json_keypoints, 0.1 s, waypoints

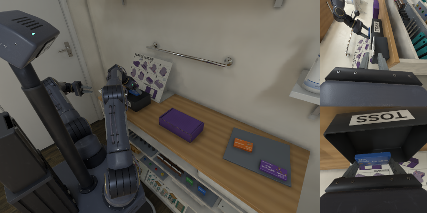R 512 278 886, 57 1 -82, -3 100 0, 89. L 315 588 862, 59 -80 -7, -4 6 -100, 25. Base. Camera -60 -539 1433, 58 58 -58, 69 -72 -3
{"right": {"points": [443.3, 276.6, 985.1, 513.0, 223.7, 886.7, 510.2, 332.4, 886.2]}, "left": {"points": [243.9, 684.3, 870.1, 314.0, 589.2, 839.1, 315.7, 586.5, 884.1]}, "base": [0.0, 0.0, 0.000]}

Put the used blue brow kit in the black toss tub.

{"right": {"points": [443.6, 287.5, 908.1, 513.8, 240.1, 809.7, 510.8, 338.9, 809.7]}, "left": {"points": [243.6, 683.7, 870.4, 313.6, 588.6, 839.4, 315.4, 586.0, 884.4]}, "base": [0.2, 0.8, 0.000]}
